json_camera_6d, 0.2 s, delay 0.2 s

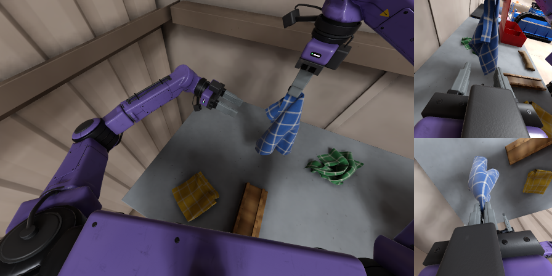R 235 -128 388, 0 56 83, -64 64 -43, 10. L 104 -108 522, 87 49 -2, -42 74 -52, 50. Base. Head 9 56. Camera 601, 0 -56 -83
{"right": {"position": [0.235, -0.128, 0.388], "rotation": [0.772, 0.530, -0.350, -0.635, 0.641, -0.431], "gripper": 0.010}, "left": {"position": [0.104, -0.108, 0.522], "rotation": [0.244, -0.463, -0.852, -0.424, 0.740, -0.523], "gripper": 0.050}, "base": [0.000, 0.000, 0.000], "head": [0.151, 0.978]}

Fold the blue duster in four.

{"right": {"position": [0.235, -0.126, 0.382], "rotation": [0.807, 0.491, -0.327, -0.590, 0.669, -0.452], "gripper": 0.002}, "left": {"position": [0.108, -0.109, 0.521], "rotation": [0.187, -0.466, -0.865, -0.440, 0.747, -0.498], "gripper": 0.050}, "base": [0.000, 0.000, 0.000], "head": [0.151, 0.976]}
